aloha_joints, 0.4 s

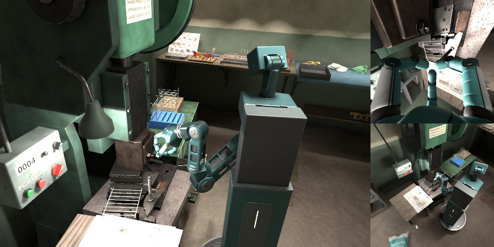R joints -120 47 134 -57 -111 -161, -23 435 1073, 3 55 -83, -62 -65 -45, 15, tips 0 -16 136, 13 8 137, -13 8 136. Torso joints 545. Base. Camera -989 247 1754, 88 7 -47, 9 -100 3
[-2.099, 0.816, 2.341, -0.996, -1.938, -2.805, 0.10, 0.000, -0.016, 0.136, 0.013, 0.008, 0.137, -0.013, 0.008, 0.136, 0.545, 0.000, 0.000, 0.000]

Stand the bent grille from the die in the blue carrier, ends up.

[-2.097, 0.896, 1.923, -0.712, -1.872, -2.568, 0.10, 0.000, -0.016, 0.136, 0.014, 0.008, 0.136, -0.014, 0.008, 0.136, 0.545, 0.000, 0.000, 0.000]
